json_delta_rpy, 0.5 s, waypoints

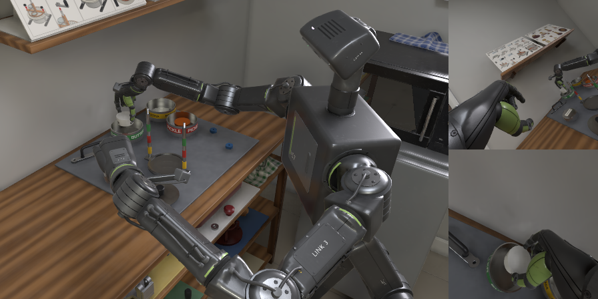R 544 -616 105, 2 -1 -100, 60 -80 2, 39, tips 14 11 124, 14 84 125, 6 45 62, -10 42 56, -22 42 51. L 542 10 343, 18 -68 -71, -19 68 -71, 23, tips 15 -20 125, 15 -74 125, 6 -43 74, -9 -40 66, -21 -39 60. Base. Camera 478 849 933, -17 -81 -56, -98 18 5

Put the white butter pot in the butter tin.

{"right": {"position": {"x": -3.2, "y": -0.6, "z": -45.7}, "grip": 0.24, "thumb": {"thumb_x": 0.0, "thumb_y": 16.0, "thumb_z": -2.0}, "index": {"index_x": 3.0, "index_y": -16.0, "index_z": -1.0}, "middle": {"middle_x": 0.0, "middle_y": 0.0, "middle_z": -0.1}, "ring": {"ring_x": -0.2, "ring_y": 0.2, "ring_z": 0.0}, "little": {"little_x": 0.4, "little_y": 0.0, "little_z": -0.2}}, "left": {"thumb": {"thumb_x": -0.1, "thumb_y": -0.1, "thumb_z": 0.0}, "index": {"index_x": -0.1, "index_y": 0.4, "index_z": 0.0}, "middle": {"middle_x": -0.1, "middle_y": -0.2, "middle_z": -0.5}, "little": {"little_x": 0.2, "little_y": 0.0, "little_z": 0.1}}}
